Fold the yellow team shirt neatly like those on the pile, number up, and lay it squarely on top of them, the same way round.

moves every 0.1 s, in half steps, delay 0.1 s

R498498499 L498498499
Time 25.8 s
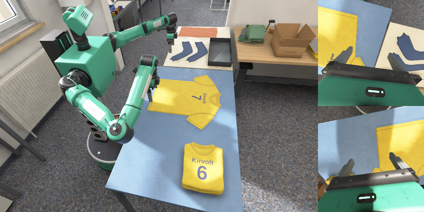C547 R478678442500600500522500598110e443662365 L510673562500600500521500598110e459657630

B503503500
B509511500
R500500500 L500500500 B518521500
B527531500
B534538501
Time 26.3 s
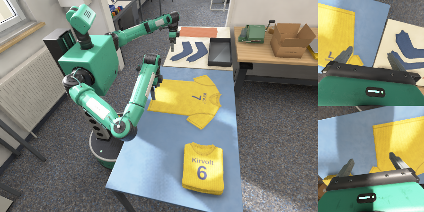C547 R484677446501600500521500598110e448662369 L516672567500600500521500598110e464657633

B538543501
B539545500
B538545500
B535541501
B531535501
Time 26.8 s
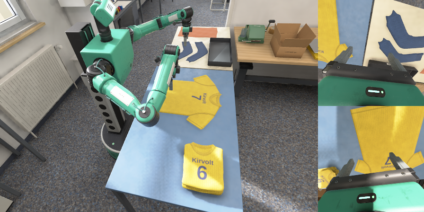C547 R512678468500600500521500598110e477662391 L544673589500600500521500598110e493657656

B524527500
B516518500
hold
hold
hold
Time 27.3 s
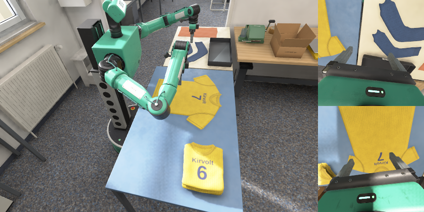C547 R521678475500600500521500598110e486662398 L553673595499600500521500598110e502657662

hold
hold
hold
hold
hold
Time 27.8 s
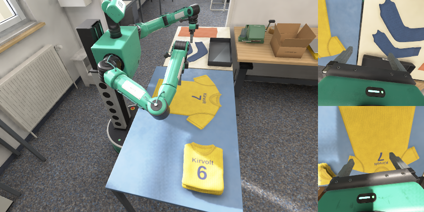C547 R521678475500600500521500598110e486662398 L553673595500600500521500598110e501657662

hold
hold
R498498499
R498490499e500492500 L498490499e504492497
R496476498e500478500 L496474498e504478497
R496460498e502466501 L496458498e505466496
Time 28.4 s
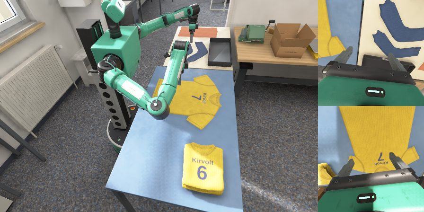C547 R521676474500600500521500598110e486660398 L553672595500600500521500598110e501654662

R496452498e503460504 L496452498e507462495
R498454499e503460504 L498454499e505464494
R498456499e502460501 L498454499e505460496
R498466499e500466500 L498464499e504464497
R496468498e500470500 L496466498e504470497
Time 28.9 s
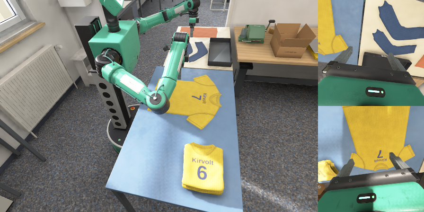C547 R521664474500600500521500598110e487649398 L553659595500600500521500598110e502644662

R496470498e500472500 L496470498e502474496
R498466499e500468500 L498466499e502470496
R498462499e500464500 L498460499e504462497
R496464498e500466500 L496462498e504464497
R496474498e498474499 L496472498e501472498
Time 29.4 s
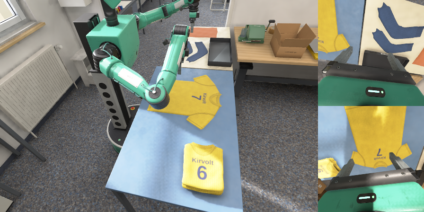C547 R521655474500600500521500598110e486639398 L553650595500600500521500598110e502634662

R498486499e497482501 Le500480500
L498496499
hold
hold
hold
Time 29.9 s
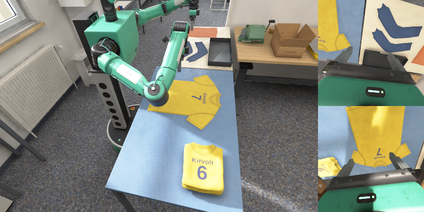C547 R521653474500600500521500598110e486637398 L553648595500600500521500598110e501632662

R508498502e505484503 L484498487e501492498
R524500506500500500494e506468501 L471502474500500500494e498482504
R537506510e511464505 L458508463e499476502
R547510513500500500495e514464512 L449512454500500500492e502472501
R556512513e517460515 L442516446e506474496
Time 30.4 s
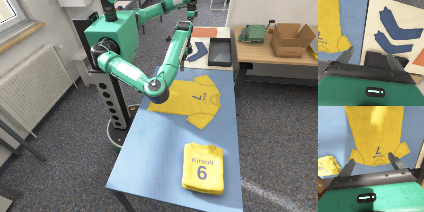C547 R528654476500600500521500598099e488630399 L546650589500600500521500598099e501627663

R562516516501500498495e519454521 L437520439500502500495e513484491
R562520516e520454522 L433526437e522498484
R562522516501502498495e521470529 L435528438498500499495
R559526517e527496536 L439530440
R557528516501500498495e527512539 L440534442499500502495
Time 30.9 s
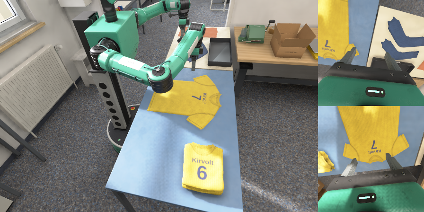C547 R545660481500600500522500598089e494621407 L529657573501600500521500598089e506626659

R554532517501500498500e526514538 L440536442
R553538516501500498495 L441538443500502500495
R551536515 L445538445
R548538516501500498495 L447540446499500502495
R545540516 L448542449
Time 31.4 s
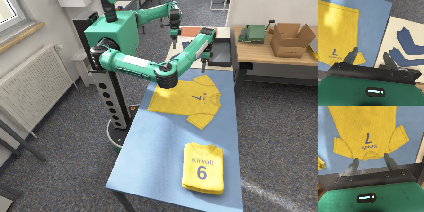C547 R559668485500600500522500598079e499624414 L515667559500600500522499598079e514630650

R543542517498500499495 L448544449500502500495
R541542516 L449546449
R539542516501502498495 L454546450498500499495
R536546514 L453548451
R534546513501500498495 L455550452500500500495
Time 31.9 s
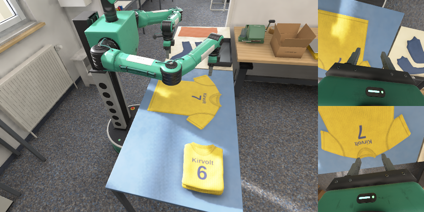C547 R572680490500600500522500597064e504629426 L502680546500600500522500598064e523638634

R533546515 L457550453
R530548515500500500496 L458550454500502500496
R529552515 L461554458
R527556514499500497495 L463558459498500499495
R522562514 L465564459
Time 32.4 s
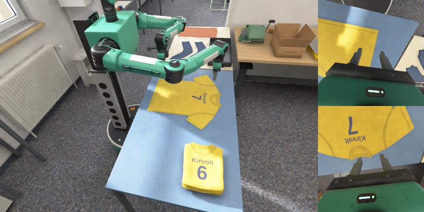C547 R582696494499600500523500597050e508637439 L490696532500600501523499597050e528654613

R520564513 L467566463499500502497
R517562511 L471562469e492538467
R513550509501500498496 L477550475
R507536508 L485536481
R503524504 L488524487
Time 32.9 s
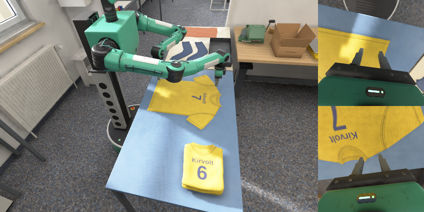C547 R588712497500600500523500597046e509644449 L483712523500600500523500597047e527664604

L492510494
R498502499
L498500499
hold
hold
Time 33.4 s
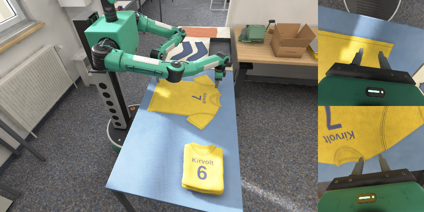C547 R588715497500600500523500597046e509645450 L482715522500600500523500597047e526665603

hold
R496496498 L497496501
R496494498 L496496500
hold
R496496500
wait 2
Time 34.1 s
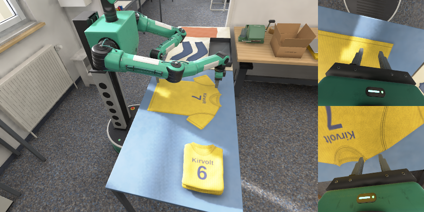C547 R588714497500600500523500597046e508645450 L482715522500600500523500597047e526665603

R498502499 L498504499
R498508499 L498508499
R496514498 L496514500501500498500
R497516496 L496518500
R497520496 L496520498
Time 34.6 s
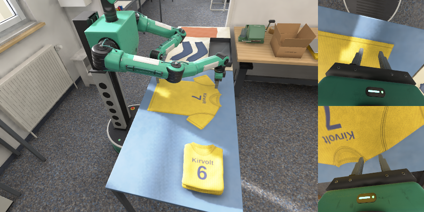C547 R588717497500600500523500597046e508646451 L481717522500600500523500597047e525667603

R497524496 L496522498
R496526498499500502500 L496526500
R496524498 L494524499
R496520498 L496520500
R496516495 L496516500
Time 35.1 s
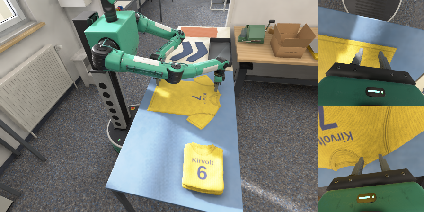C547 R588724497499600500523500597046e508650453 L481724522500600500523500597047e523670604

R497510496 L496512498
R497506496 L496508498
hold
hold
R497498501
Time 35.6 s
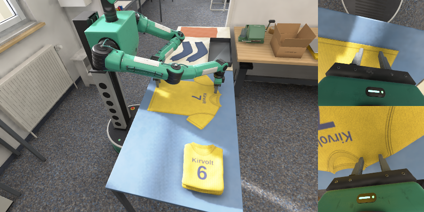C547 R588727496499600500523500597046e507651454 L480727522500600500523500597047e523672604

hold
hold
R496500498 L500502500
R496502498 L498504499
R498504499 L497504501
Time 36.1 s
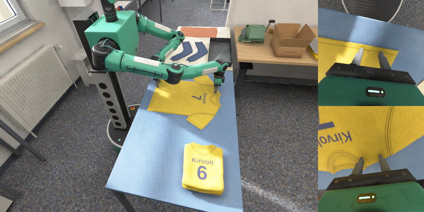C547 R588727496499600500523500597046e507651454 L480727522500600500523500597047e523672604

R498504499 L498504499
R496504498 L498504499
R496506498 L498504499500500500497
L500504500500500500496
R496504498 L500504500
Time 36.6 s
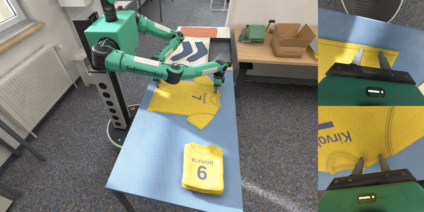C547 R588728496500600500523500597046e507651455 L480728522500600500523500597043e522672604

L500504500
hold
hold
L500504500501500498503
hold
hold
L498504499500500500500
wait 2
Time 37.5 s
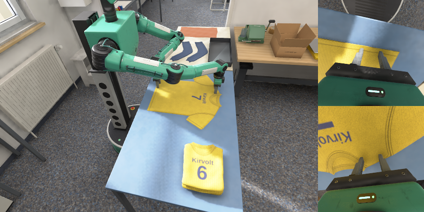C547 R588727496500600500523500597046e507651454 L480728522500600500523500597046e522672604

hold
R498504499500500500494 L500504500500500500494
hold
R496504500
L498504499
R496504500500500500495 L498504499501500498494
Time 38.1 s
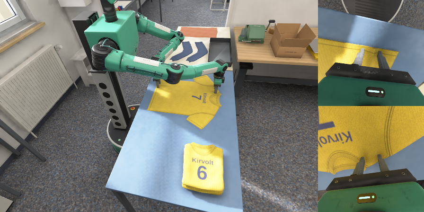C547 R588727496500600500523500597040e507651455 L480728522500600500523500597041e522672604

hold
L498504499500500500500
hold
R496504498500500500494 L499504502500500500495
hold
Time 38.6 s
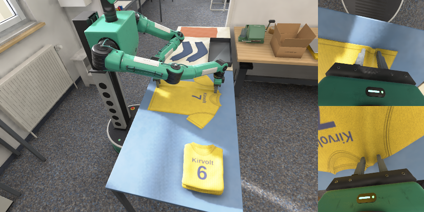C547 R588727496500600500523500597030e507651454 L480728522501600500523500597030e522672604

hold
L498504499
R498504499500500500495 L498504499500500500495
hold
R496504500
hold
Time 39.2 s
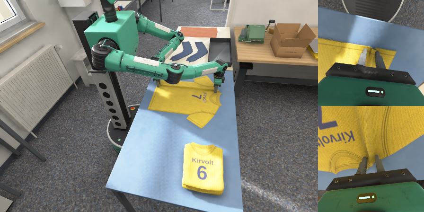C547 R588727496500600500523500597025e507651454 L480728522501600500523500597026e522672604

R496504498500500500494 L497504501502500501494
hold
hold
hold
R497504501500500500495 L500502500500500500495
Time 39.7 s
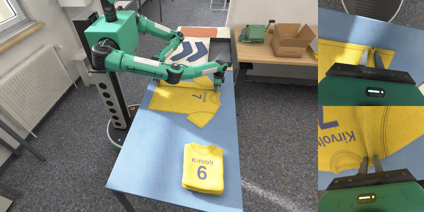C547 R588727496500600500523500597020e507651454 L480728522500600500523500597020e522672604

L500504500
hold
hold
R496504498500500500495 L498504499501500498494
hold
hold
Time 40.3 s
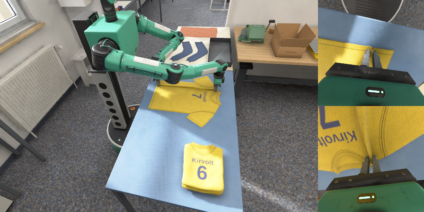C547 R588727496500600499523501597011e507651454 L480728522501600500523500597010e522672604

hold
R496504500502500501497 L499504502500500500497
hold
R498504499500500500500
hold
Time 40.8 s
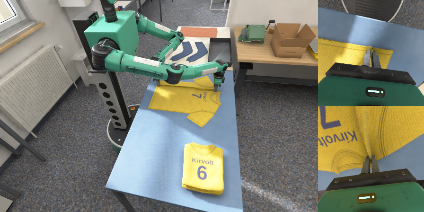C547 R588727496500600500523500597006e507651454 L480728522501600500523500597006e522672604

hold
L498504499
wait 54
R496498498 L498498499
R495490497 L499490497
R496478495500500500495 L497478496
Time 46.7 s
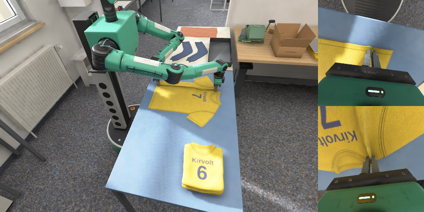C547 R588727496499600500523500597006e507651454 L480728522500600500523500597006e522672604

R496466494 L496468495
R495460493501500498500 L496462494
R495456493 L497458492
R496456491 L497458492
R496456495 L496458494
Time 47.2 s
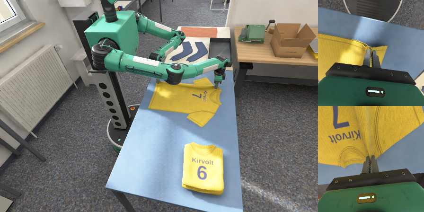C547 R587717494500600500523500597004e508646447 L480717520501600500523500597005e525669601

R496454494 L496456494e514476487
R496456494 L496458494499502502500
R495464493 L496464494
R496470495 L496470495
R497476496 L498476495
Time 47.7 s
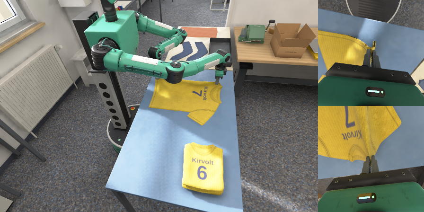C547 R587706493500600500523500597004e508641443 L480707519500600500524500597005e528664597

R496484498 L497486496
R496490498 L498492499
hold
hold
hold
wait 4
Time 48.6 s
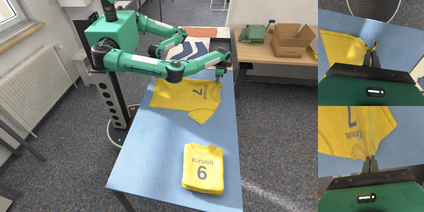C547 R587704492500600500523500597004e508639442 L480705518500600500524500597005e528663596

R497486501 L497486496
R497472501 L496472494e516466486
R498456499 L495458493e524442479
R497446496 L496448491e522442480
R497436496 L494438490e523428478
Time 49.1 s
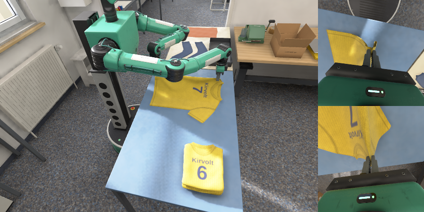C547 R587696492500600500523500597004e509635441 L480697517500600500524500597005e532654592

R496430498 L494432490e520422474
R497430496 L496430491
R497432496 L496430494
R497434496 L497434496e512428495
R496434494 L497434496e508416493
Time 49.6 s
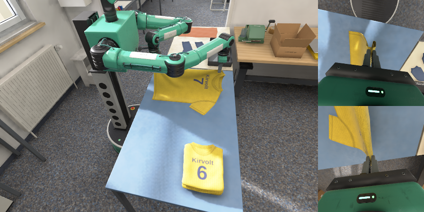C547 R586679492500600500523500597004e509628440 L479680515500600500524500597005e536640587

R496434494 L495434497502498501500e504438493
R496436494 L495438497e502456496
R496438494 L498440499500500500500e501464498
R497440492500502500500e501484507 L500440500e499462502
R498438490500506500500e501472507 L500442500500504500500e496432512
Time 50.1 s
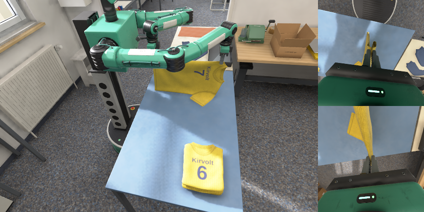C547 R586660489500600501523499597004e509618439 L479661514500600500523500597005e537620584

R496442487500508500500 L501442503502508501500e495428518
R497436479498512499500 L508438511500514500500e494454524
R500440469498518499500 L515438519500518500500e495472536
R505438460500520500500 L526438524500518500500e489452553
R504440453500520500500 L532440530500518500500e486454562
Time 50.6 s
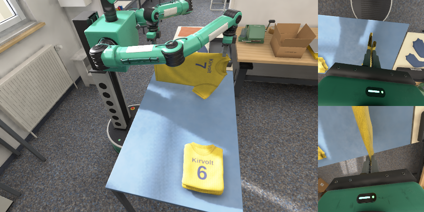C547 R587644482500600500536500593004e507609437 L483645518500600500535500593005e535604592

R502444447500520500500 L536446532500520500500e485466564
R502452447500520500500 L538454531500520500500e481466564
R501464449500518500500 L539464529500520500500e483480559
R497474453498518499500 L538474526501518498500e485488551
R496484455498522499500 L541484521501520498500e485488546
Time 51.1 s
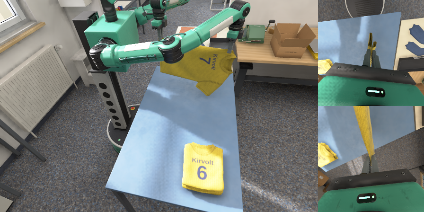C547 R588633468500600500553500585004e505603433 L494633526500600500552500585005e531596609

R493488456500522500500 L540490518502520501500e490500537
R491490455500522500500 L544490520502520501500e494514533
R491492455500520500500 L546492519501522498500e491506536
R491492455500520500500 L550492517499522497500e486496536
R491492457500522500500 L552492517500520500500e488500532
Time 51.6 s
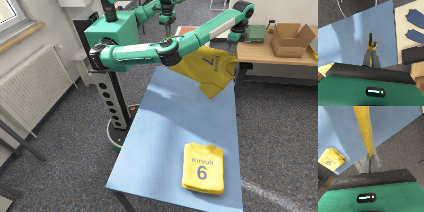C547 R587631457500600500567500574004e503602427 L506631531500600500567500574005e528596617

R491492455500522500500 L554492517500520500500e486494531
R491494455500522500500 L557494516501522498500e488494528
R491494457500522500500 L558494514501522498495e496508516
R490494459500522500500 L557494511501520498500e502516510
R491494460498522499500 L560496510500520500500e498506508
